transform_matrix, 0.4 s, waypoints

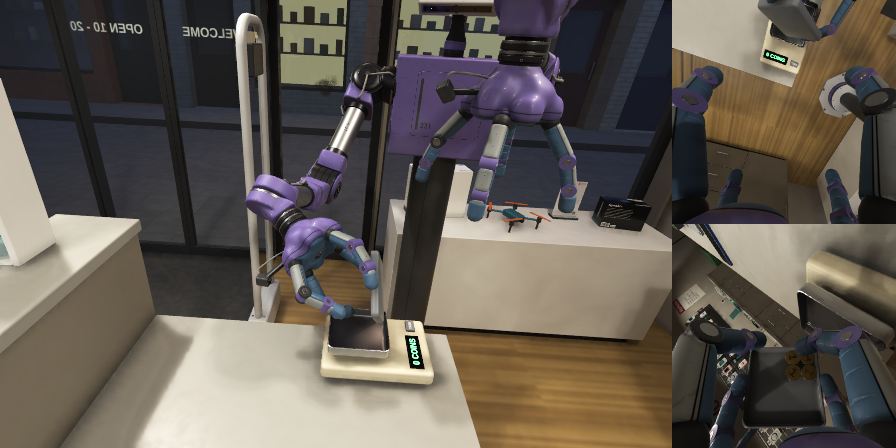R 806 -204 138, 54 73 -43, -83 56 -9, 93, tips 0 -44 174, 32 0 171, 18 69 178, -69 -18 178. L 737 -10 346, 0 0 -100, -36 -93 0, 195, tips 0 110 179, 110 0 179, 0 -110 179, -110 0 179. Camera 1320 -184 544, -89 -11 -45, -14 99 4
right matrix: -0.175 -0.825 0.537 0.806 -0.399 0.558 0.728 -0.204 -0.900 -0.086 -0.427 0.138; gripper: 0.093; thumb: 0.000 -0.044 0.174; index: 0.032 0.000 0.171; middle: 0.018 0.069 0.178; ring: -0.069 -0.018 0.178
left matrix: 0.932 -0.362 0.001 0.737 -0.362 -0.932 -0.001 -0.010 0.001 0.001 -1.000 0.346; gripper: 0.195; thumb: 0.000 0.110 0.179; index: 0.110 0.000 0.179; middle: 0.000 -0.110 0.179; ring: -0.110 0.000 0.179

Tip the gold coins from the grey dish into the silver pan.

right matrix: -0.170 -0.825 0.538 0.806 -0.281 0.564 0.776 -0.210 -0.944 -0.019 -0.328 0.133; gripper: 0.078; index: 0.033 0.000 0.171; middle: 0.000 0.042 0.174; ring: -0.042 0.000 0.174
left matrix: 0.932 -0.362 0.000 0.737 -0.362 -0.932 0.000 -0.010 0.000 0.000 -1.000 0.345
